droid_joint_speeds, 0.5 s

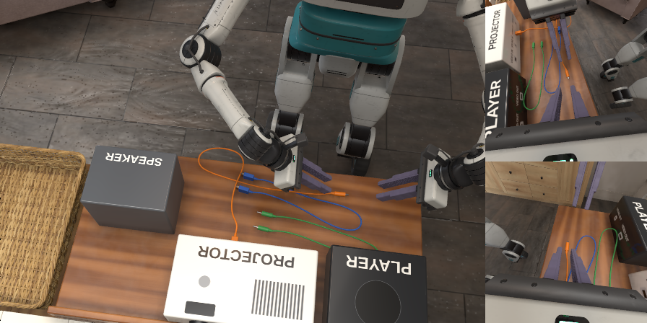R joints 55 25 -58 79 -87 70 -58, 502 14 54, -8 70 -71, 99 11 0, 22. L joints 45 32 -26 86 -100 99 -58, 511 153 100, -1 -59 -81, -100 2 0, 23. Torso joints 345. Base. Camera 1062 -67 1258, -43 -10 -90, -22 98 -1

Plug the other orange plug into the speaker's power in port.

[-0.03, -0.13, -0.07, -0.09, -0.10, -0.12, 0.04, 0.83, 0.00, 0.00, 0.00, 0.00, 0.00, 0.00, 0.00, 0.82, 0.000, 0.000, 0.000, 0.000]
